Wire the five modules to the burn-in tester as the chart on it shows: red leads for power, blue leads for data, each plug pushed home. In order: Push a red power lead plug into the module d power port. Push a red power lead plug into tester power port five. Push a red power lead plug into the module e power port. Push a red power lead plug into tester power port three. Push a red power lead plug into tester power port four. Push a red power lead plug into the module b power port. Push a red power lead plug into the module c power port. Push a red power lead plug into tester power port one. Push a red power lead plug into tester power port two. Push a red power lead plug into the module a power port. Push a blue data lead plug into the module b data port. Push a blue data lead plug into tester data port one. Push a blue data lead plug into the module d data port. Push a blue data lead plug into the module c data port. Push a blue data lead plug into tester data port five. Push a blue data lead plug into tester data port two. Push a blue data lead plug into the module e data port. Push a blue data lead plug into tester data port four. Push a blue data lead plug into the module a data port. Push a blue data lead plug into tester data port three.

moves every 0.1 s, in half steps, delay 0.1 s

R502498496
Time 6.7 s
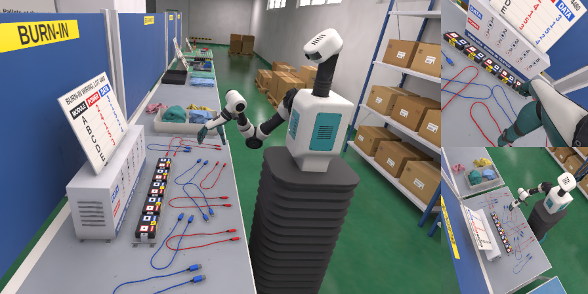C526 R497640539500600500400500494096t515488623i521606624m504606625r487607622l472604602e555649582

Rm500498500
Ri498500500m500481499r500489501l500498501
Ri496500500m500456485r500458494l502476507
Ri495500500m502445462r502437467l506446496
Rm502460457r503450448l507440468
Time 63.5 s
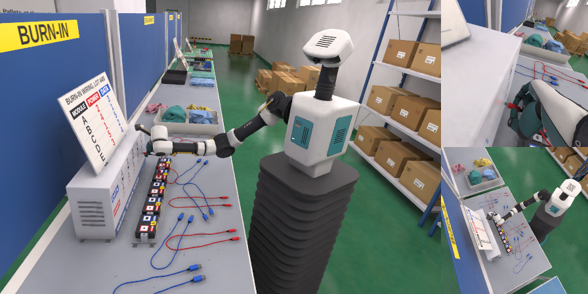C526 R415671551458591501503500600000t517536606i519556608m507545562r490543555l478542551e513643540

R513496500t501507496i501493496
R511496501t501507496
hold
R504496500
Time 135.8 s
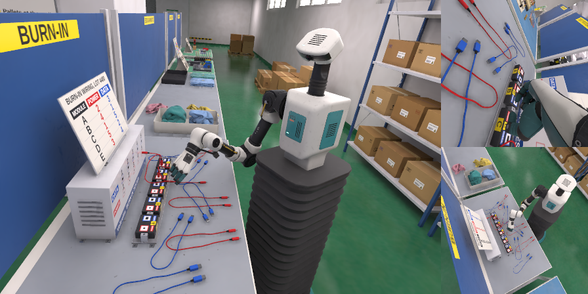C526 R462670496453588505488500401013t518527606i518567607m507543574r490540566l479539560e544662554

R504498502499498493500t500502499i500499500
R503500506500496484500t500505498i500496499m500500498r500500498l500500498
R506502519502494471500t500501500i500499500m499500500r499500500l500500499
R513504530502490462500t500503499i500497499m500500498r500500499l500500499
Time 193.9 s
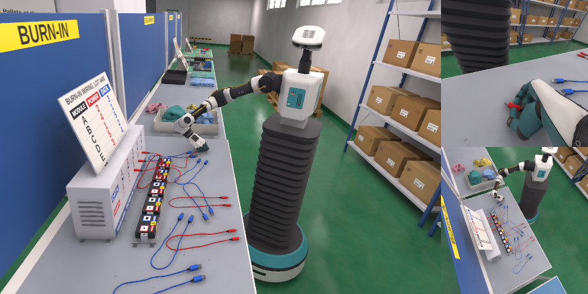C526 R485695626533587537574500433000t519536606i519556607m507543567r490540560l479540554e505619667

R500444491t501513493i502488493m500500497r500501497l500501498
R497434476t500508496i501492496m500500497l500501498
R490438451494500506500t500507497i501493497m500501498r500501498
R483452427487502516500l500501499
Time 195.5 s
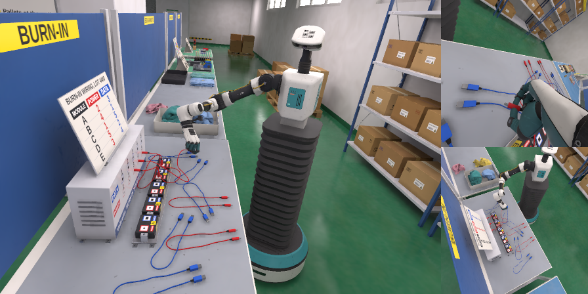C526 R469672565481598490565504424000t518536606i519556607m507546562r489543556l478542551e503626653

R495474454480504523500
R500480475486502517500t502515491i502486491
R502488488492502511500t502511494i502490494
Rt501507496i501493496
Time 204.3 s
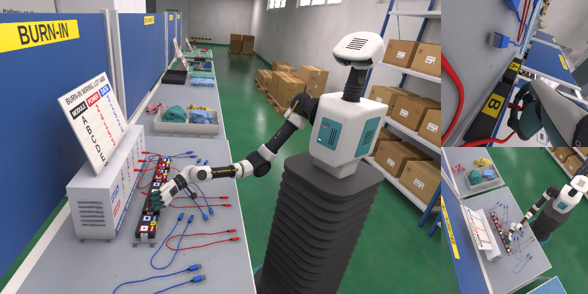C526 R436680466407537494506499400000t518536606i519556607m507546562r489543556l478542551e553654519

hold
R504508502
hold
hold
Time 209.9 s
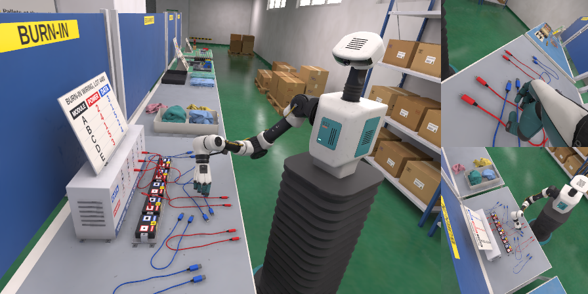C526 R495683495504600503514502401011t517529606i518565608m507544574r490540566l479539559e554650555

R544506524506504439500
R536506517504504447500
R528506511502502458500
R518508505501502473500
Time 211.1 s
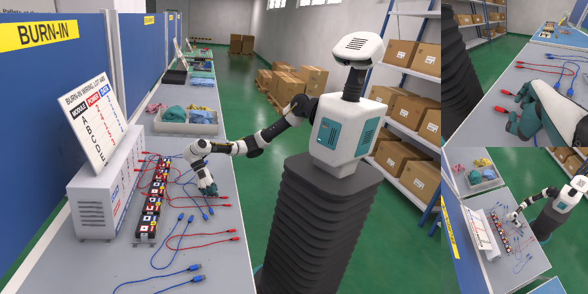C526 R508687501554584506512500401011t517529606i518565608m507544574r490540566l479539559e549648552

R534514505
R536520506
R532522504501500498500
R524522502
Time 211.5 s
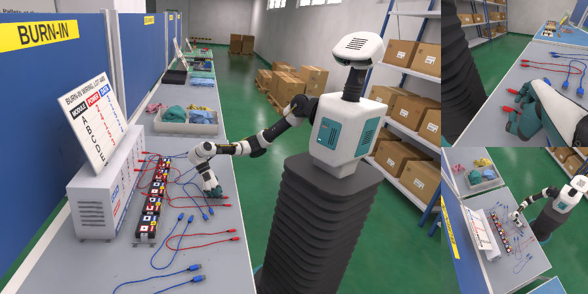C526 R515691502554584507512500401011t517529606i518565608m507544574r490540566l479539559e555650556

R516520500
R509514500
R505510498
R503508499
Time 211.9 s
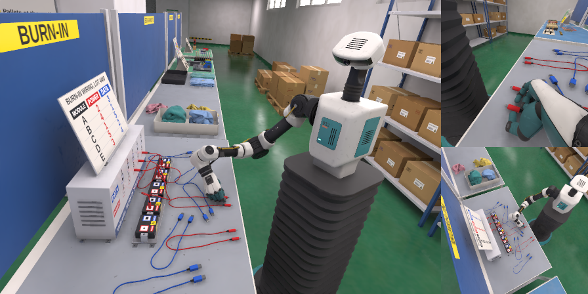C526 R517694503555584507512500401011t517529606i518565608m507544574r490540566l479539559e556651556

R501508498t500505500i500495500
R501506498
R501506498i501495500
Ri500495500
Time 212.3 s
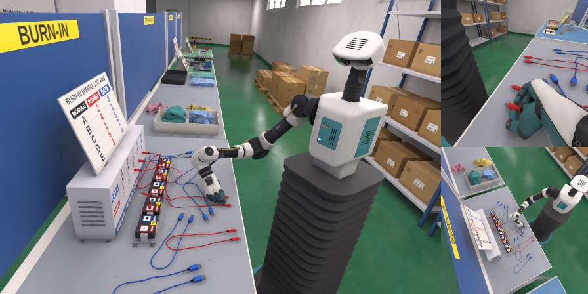C526 R517695502554584506512500401005t518533606i518561607m507544574r490540566l479539559e557651556

hold
R502506501t499502500i500496500
Rt499501499i500497499
Rt500508496i502491496m500500497r500501498l500501498
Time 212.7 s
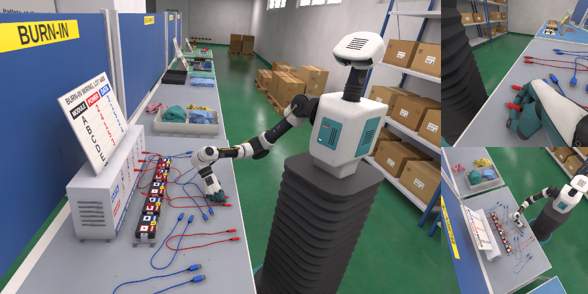C526 R517695502554584506512499401002t519534606i518558607m507544574r490540566l479539559e557651556

Rt501515492i503486492r500500497
R502506501t501517491i503484491m500500497r500500497l501500497
Rt501517491m500500497r500500497l501501498
Rm500500497r500500497l501501498
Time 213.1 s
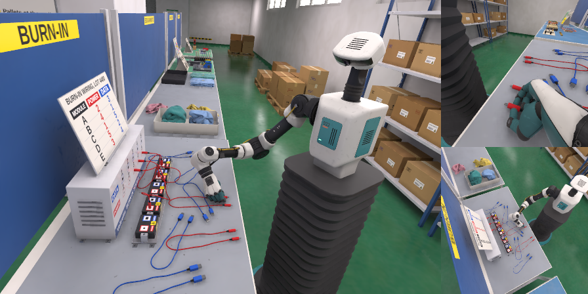C526 R516696502554584506512499401000t519535605i519556607m507544570r490540563l479540556e557651556

R502506501503502499500m500500497r500500497l500500498
Ri503484490m500500497r500500497l500500498
hold
R504500500m500500497r500501497l500501498
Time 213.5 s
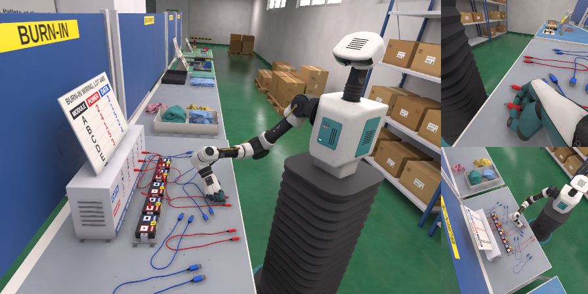C526 R516696502553584506512500401000t518535605i519556607m507544567r490540560l479540554e557651556

R502494501
R502478501m500500497r500501498l500501498
R503460499
R501440494t501512494i502488493m500501498r500501498
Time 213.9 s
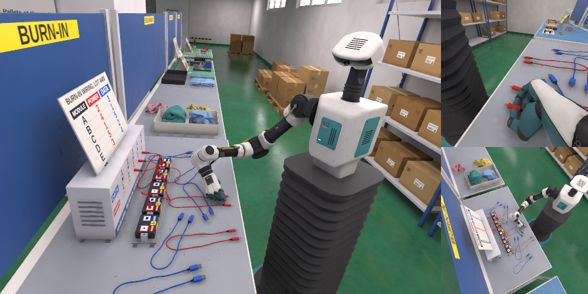C526 R516693503554584507512500401000t518535606i519556607m507544564r490541557l478541552e557651557

R501426485t501508496i502492496l500501499
R498410474t501507497i501493496
R497400464497500501500r499501499
R494392456492500502500t501508496
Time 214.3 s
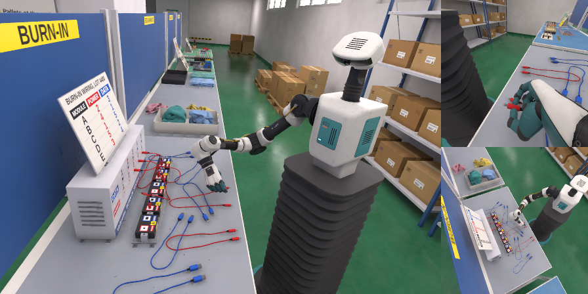C526 R516676498553584506512500401001t518535606i520556608m507545562r490542556l478542551e552646560

R495388451487500507500
R496386450484500509500t501510495i500491495r500501500
R497384448481502510500t502511494i501489494
R496386445479502509500t502510495i501491495
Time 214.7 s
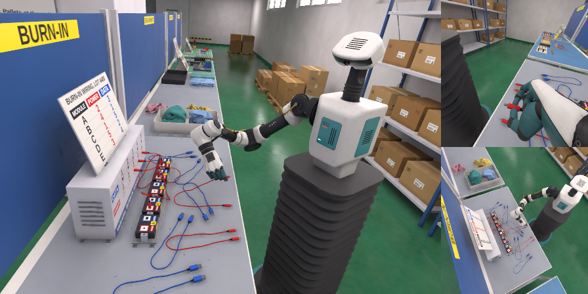C526 R514654488548587497512490401000t518535606i519556608m507545562r490543556l478542551e545641559

R496390445478502511500t502509496i501492496
R495392443478500511500t501510495i500490494
R494392440477500513500t501508496i500493496
R494394440475500512500
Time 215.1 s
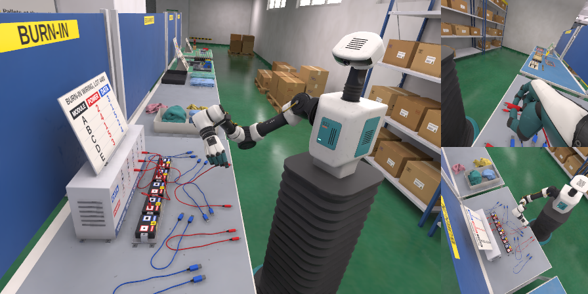C526 R513636478543589486512479403001t518535606i519556608m507545562r490543556l478542551e540638555

R495396438474502513500
R494398435473502515500
R493402433473502515500
R494406431471502516500
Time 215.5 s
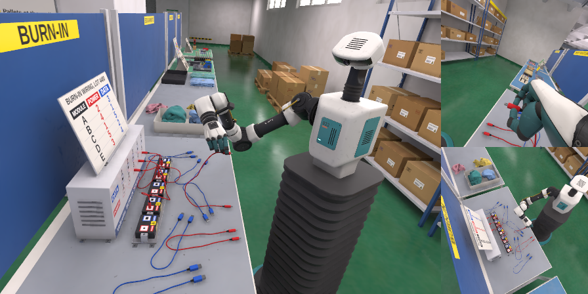C526 R511614464533589468515462409001t518535606i519556608m507545562r490543556l478542551e531635540

R494410428471502516500
R495414426468502517500
R494420424467502519500
R493426421464502519500i502492495
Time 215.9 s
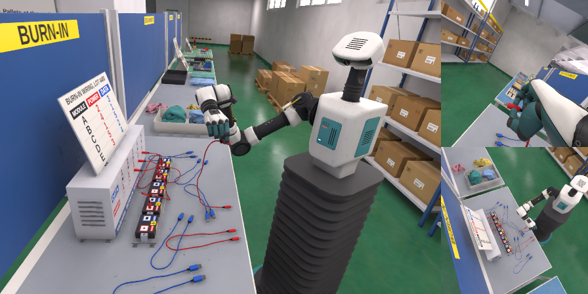C526 R508597449523583449519445418001t518535606i519556608m507545562r490543556l478542551e529632524

R492434418463502521500i502493496
R494442415461502522500t501509495i502491494
R493450412460502524500t501511494i501489493
R492460411457502524500t501513493i501488492
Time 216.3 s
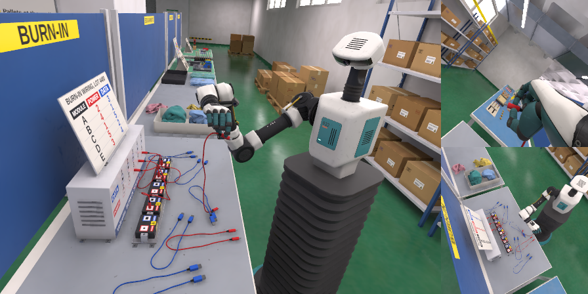C526 R506586434513572432526431432001t519535606i520556608m507545562r490543556l478542551e530631511

R493470409456504526500t501515492i500486491
R493480412454504525500t502513493i497489492
R493488417454504525500t503514492i499487492
R493496430457502524500t503516491i503486491
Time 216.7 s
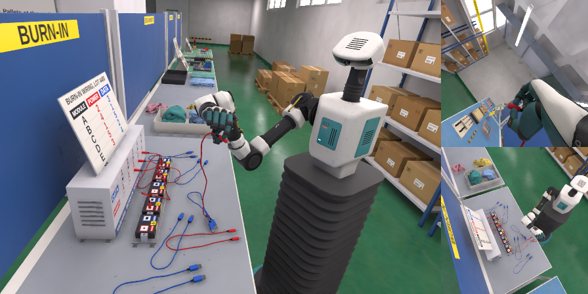C526 R504580416501550413538419454000t518535606i519555607m507545562r490543556l478542551e537633496

R496500445461502522500t502517490i503485490
R499500465470502518500t502515492i503487492
R502500480477502513500t501510495i502491495
R502498492486502508500t501507497i501493497
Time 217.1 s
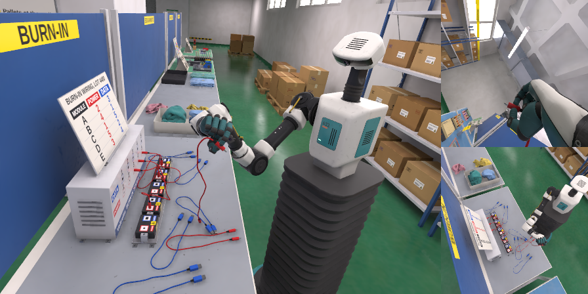C526 R502580405494526404549417475000t519535606i519556608m507545562r490543556l478542551e542635491

Ri501493496
hold
hold
hold
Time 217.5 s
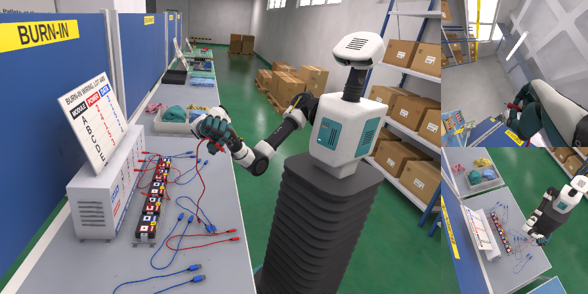C526 R502580405494523403550417477001t519535606i519556608m507545562r490543556l478542551e543636491

hold
R505498498
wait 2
R504496500
hold
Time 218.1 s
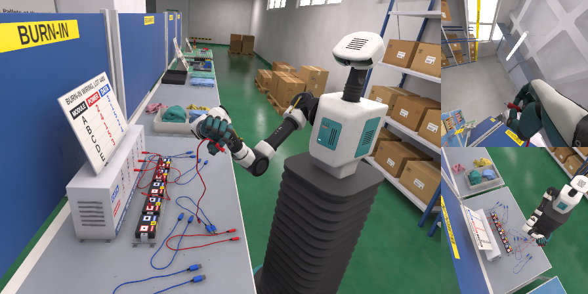C526 R502580405494523403550417477001t519535606i519556608m507545562r490543556l478542551e543636491

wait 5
R503500504505504503500
R497504510509508505500
R489514524514514508500
R476526539519520511500
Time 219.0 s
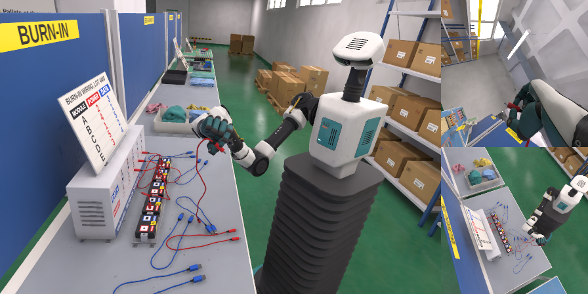C526 R501581406490527404551418472001t519535606i519556608m507545562r490543556l478542551e543637492

R465540556522524514500
R457548566522524514500
R453554570522524514500
R451554569523524512500
